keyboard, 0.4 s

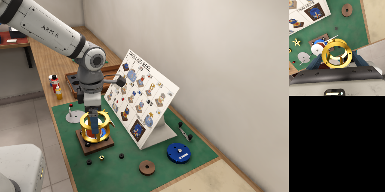R -133 448 516, 0 100 -1, 20 -1 -98, 95. Base. Camera 1450, 4 55 83, 100 -7 0

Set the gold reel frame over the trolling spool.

> a26 r10 w73 e2 x10
